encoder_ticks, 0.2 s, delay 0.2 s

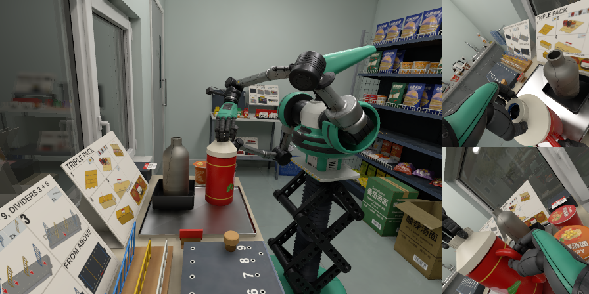R joints -2 17 -7 121 69 -40 38, 466 -45 159, 12 98 -13, 99 -12 0, 1, tips 15 38 125, 21 54 125, 4 54 125, -13 50 122, -28 59 110. L joints 136 8 -118 89 104 -98 129, 482 40 282, -1 0 -100, -46 -89 0, 50, tips 18 -15 124, 21 -79 125, 3 -80 125, -13 -73 122, -28 -74 109. Torso joints 281. Base. Camera 702 979 519, -22 -93 -28, -98 21 6
2029,2245,1966,3422,2829,1597,2484,1,15,38,125,21,54,125,4,54,125,-13,50,122,-28,59,110,3600,2136,702,3059,3237,930,3512,50,18,-15,124,21,-79,125,3,-80,125,-13,-73,122,-28,-74,109,281,0,0,2048

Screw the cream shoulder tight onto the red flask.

2030,2245,1966,3421,2828,1597,2485,0,15,40,124,21,55,125,4,54,125,-12,49,121,-28,58,110,3621,2353,737,3301,3041,1212,3086,35,19,-59,109,20,-52,118,4,-65,121,-12,-67,120,-28,-74,109,281,0,0,2048
